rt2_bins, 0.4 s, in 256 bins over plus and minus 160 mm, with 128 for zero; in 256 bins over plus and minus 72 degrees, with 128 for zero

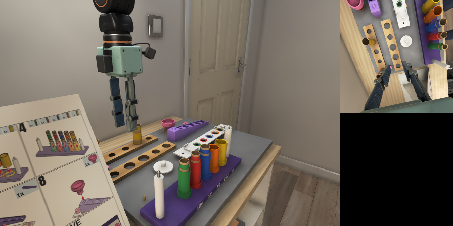R 590 148 170, 0 0 -100, -100 -1 0, 40. Base. Camera 193 414 345, 64 -70 -32, -74 -67 -1

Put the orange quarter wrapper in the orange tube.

0 187 159 112 128 129 128 180 128 128 128
